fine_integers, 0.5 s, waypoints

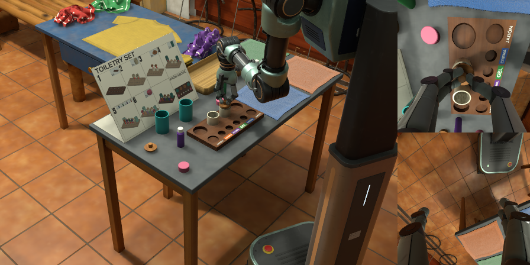R 294 -399 204, 0 0 -100, 0 100 0, 126, tips 0 -75 146, 12 74 147, -12 74 147. L 450 203 90, 0 0 -100, -90 -43 0, 5, tips 0 12 145, 12 -9 147, -12 -11 147. Base. Camera -974 910 1117, 74 -31 -60, -38 -93 1
29355,-39914,20424,2,-31393,-29,12610,0,-7489,14558,1151,7363,14674,-1152,7364,14674,44961,20323,8968,26529,-16819,-29,464,0,1160,14489,1152,-883,14651,-1152,-1146,14690,0,0,0

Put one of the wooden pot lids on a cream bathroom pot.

29347,-39904,20434,1,-31404,-15,12610,0,-7487,14560,1151,7360,14675,-1151,7360,14675,44998,20368,8768,26524,-16819,-29,0,0,475,14201,1152,-574,14554,-1151,-355,14392,-4,2,-1
